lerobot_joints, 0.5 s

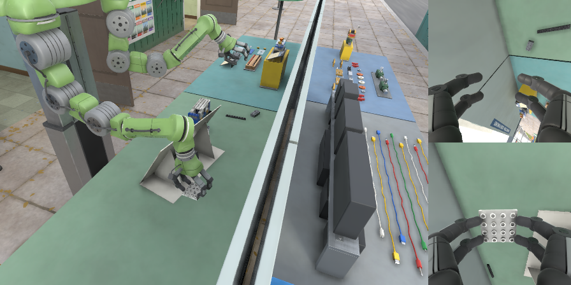R joints 4 6 57 44 140 119 -34, 615 -229 179, 19 0 -98, -97 17 -18, 53, tips 18 -36 136, 18 33 134, -18 33 134, -18 -36 135. L joints 33 -13 79 68 33 -103 -11, 559 500 397, 63 39 -67, -77 32 -54, 56, tips 19 36 137, 18 -36 137, -18 -36 137, -18 36 137. Torso joints 815. Base. Camera 874 -809 880, -25 75 -61, 94 35 5
{"right_j1.pos": 3.7, "right_j2.pos": 6.5, "right_j3.pos": 56.8, "right_j4.pos": 44.0, "right_j5.pos": 140.3, "right_j6.pos": 119.0, "right_j7.pos": -34.0, "right_grip.pos": 42, "right_thumb_x.pos": 18.5, "right_thumb_y.pos": -35.9, "right_thumb_z.pos": 135.9, "right_index_x.pos": 18.4, "right_index_y.pos": 32.8, "right_index_z.pos": 133.9, "right_middle_x.pos": -18.4, "right_middle_y.pos": 32.8, "right_middle_z.pos": 133.7, "right_ring_x.pos": -18.4, "right_ring_y.pos": -36.2, "right_ring_z.pos": 135.0, "left_j1.pos": 32.6, "left_j2.pos": -12.5, "left_j3.pos": 78.6, "left_j4.pos": 67.6, "left_j5.pos": 32.9, "left_j6.pos": -103.3, "left_j7.pos": -11.5, "left_grip.pos": 45, "left_thumb_x.pos": 18.6, "left_thumb_y.pos": 36.4, "left_thumb_z.pos": 137.0, "left_index_x.pos": 18.4, "left_index_y.pos": -36.0, "left_index_z.pos": 136.9, "left_middle_x.pos": -18.4, "left_middle_y.pos": -36.0, "left_middle_z.pos": 136.6, "left_ring_x.pos": -18.4, "left_ring_y.pos": 36.0, "left_ring_z.pos": 136.7, "t1.pos": 814.8, "forward.pos": 0.0, "left.pos": 0.0, "turn_left.pos": 0.0}

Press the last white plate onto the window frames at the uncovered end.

{"right_j1.pos": 1.3, "right_j2.pos": 5.0, "right_j3.pos": 68.1, "right_j4.pos": 51.4, "right_j5.pos": 133.1, "right_j6.pos": 130.1, "right_j7.pos": -24.8, "right_grip.pos": 30, "right_thumb_x.pos": 18.5, "right_thumb_y.pos": -22.6, "right_thumb_z.pos": 131.0, "right_index_x.pos": 18.4, "right_index_y.pos": 13.7, "right_index_z.pos": 127.4, "right_middle_x.pos": -18.4, "right_middle_y.pos": 13.8, "right_middle_z.pos": 127.3, "right_ring_x.pos": -18.4, "right_ring_y.pos": -16.1, "right_ring_z.pos": 128.3, "left_j1.pos": 32.6, "left_j2.pos": -12.5, "left_j3.pos": 78.6, "left_j4.pos": 67.6, "left_j5.pos": 32.9, "left_j6.pos": -103.3, "left_j7.pos": -11.5, "left_grip.pos": 45, "left_thumb_x.pos": 18.6, "left_thumb_y.pos": 36.3, "left_thumb_z.pos": 137.3, "left_index_x.pos": 18.4, "left_index_y.pos": -35.8, "left_index_z.pos": 137.0, "left_middle_x.pos": -18.4, "left_middle_y.pos": -35.7, "left_middle_z.pos": 136.5, "left_ring_x.pos": -18.4, "left_ring_y.pos": 36.1, "left_ring_z.pos": 136.8, "t1.pos": 814.8, "forward.pos": 0.0, "left.pos": 0.1, "turn_left.pos": 0.0}
